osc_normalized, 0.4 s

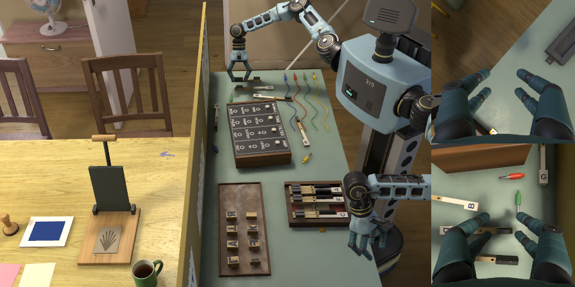R 259 -616 80, 21 37 -90, 87 -49 0, 42, tips 19 -29 131, 19 29 131, -19 29 131, -19 -29 131. L 421 426 132, -10 39 -92, 98 20 -2, 42, tips 19 29 130, 19 -29 131, -19 -29 131, -19 29 131. Base. Camera 1141 909 1264, -32 -67 -67, -88 47 -4

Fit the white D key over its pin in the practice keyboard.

[-0.003, -0.009, -0.014, 0.008, 0.005, -0.002, 0.25, 0.000, 0.000, 0.000, 0.000, 0.000, 0.000, 0.000, 0.000, 0.000, 0.000, 0.000, 0.000, 0.000, 0.002, -0.001, 0.000, 0.000, 0.000, 0.24, 0.000, 0.000, 0.000, 0.000, 0.000, 0.000, 0.000, 0.000, 0.000, 0.000, 0.000, 0.000, 0.000, 0.000, 0.000]
